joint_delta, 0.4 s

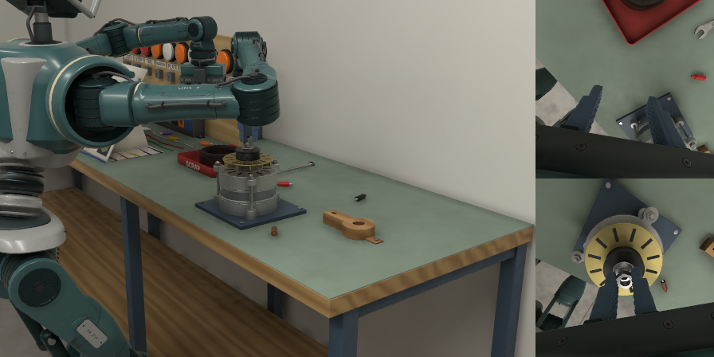R joints 93 48 -78 110 96 -103 -162, 423 -198 1034, 1 -1 -100, 70 -71 1, 18. L joints 102 21 -86 92 101 -97 -63, 452 46 1052, 1 -1 -100, 71 -71 1, 56. Torso joints 382. Base. Camera -467 -1500 1412, 56 77 -29, 81 -59 0

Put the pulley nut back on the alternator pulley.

R485505495506487514498482 L500499500499500500499500 B500500500
